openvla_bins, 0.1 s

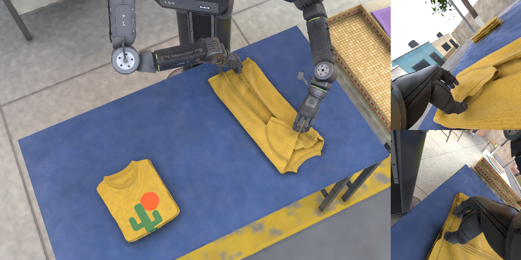R 122 -231 1730, -9 48 87, 90 -34 28, 41, tips 13 13 104, 18 66 105, 3 66 105, -11 67 102, -23 68 92. L 363 -21 1601, -16 72 67, 45 -55 70, 41, tips 13 -13 105, 18 -66 105, 4 -66 105, -11 -66 102, -23 -68 92. Base. Camera 2268, -4 -44 -90

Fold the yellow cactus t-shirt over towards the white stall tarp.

127 126 125 129 132 129 189 129 126 128 128 129 128 128 130 128 128 130 128 128 130 128 129 126 124 129 128 126 187 128 130 128 128 126 128 128 126 128 128 126 128 128 126 127 128 128 128
